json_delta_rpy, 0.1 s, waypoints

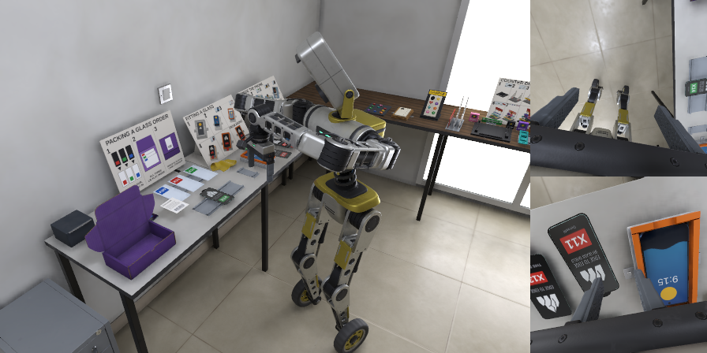R -37 -616 75, 0 0 -100, 91 42 0, 45. L 403 -5 356, 0 0 -100, 0 -100 0, 110. Base. Camera 990 938 1021, -46 -71 -53, -84 54 0

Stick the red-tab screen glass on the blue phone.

{"right": {"position": {"x": -90.3, "y": -10.0, "z": 0.3}}, "left": {"position": {"x": -0.3, "y": -0.9, "z": -0.2}}, "base": {"forward": -0.7, "left": -0.1, "turn_left": 0.0}}
